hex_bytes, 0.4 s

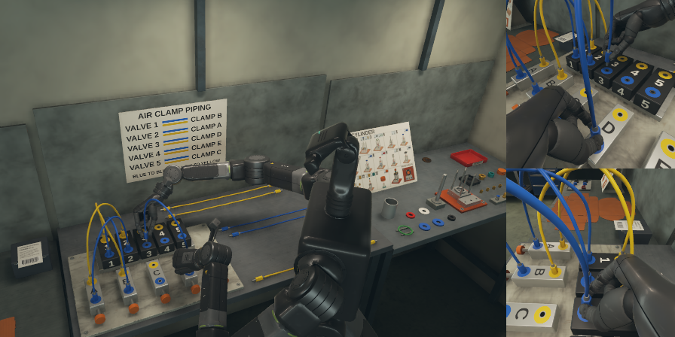R -320 989 1174, 12 81 -57, -98 1 -18, 2, tips 14 35 124, 16 59 126, 7 46 63, -11 44 56, -22 42 51. L -157 1011 1060, 3 83 55, 100 1 -8, 2, tips 17 -35 123, 16 -58 126, 7 -45 62, -10 -43 56, -22 -42 50. Base. Camera 1110, 3 52 86, 100 -5 0

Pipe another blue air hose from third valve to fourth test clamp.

7D27F984F7FF7EF7F6FFF8008008008008008008008008008008008008008008007CA8048567F67FA804FFF7EF8608317F279C8348008008008087F37FA800800800800800800
